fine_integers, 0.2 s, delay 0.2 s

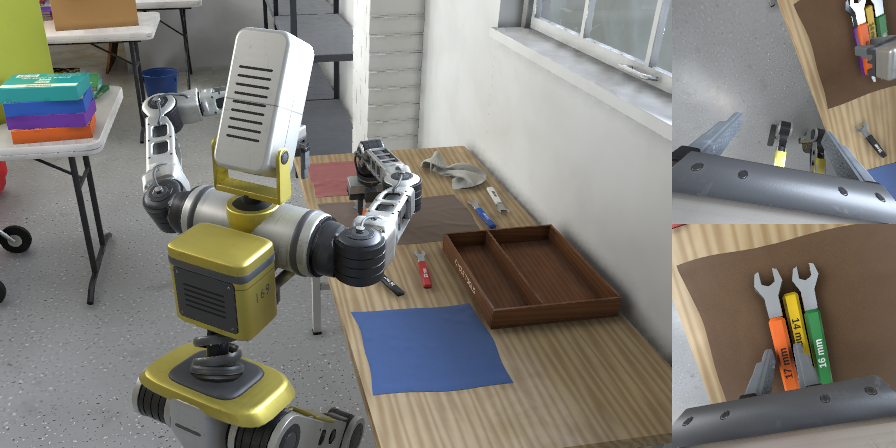R 602 29 29, 16 12 -98, 61 -79 0, 27. L 439 187 197, 0 0 -100, 0 -100 0, 110. Base. Camera -884 -681 866, 78 42 -47, 48 -88 0
60209,2888,2858,-28972,-9884,-2971,2701,43887,18745,19666,31410,8,2,11000,0,0,0

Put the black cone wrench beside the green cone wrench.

56615,397,6110,-28555,-10582,-3176,3216,43879,18741,19677,31410,6,4,11000,1,0,5
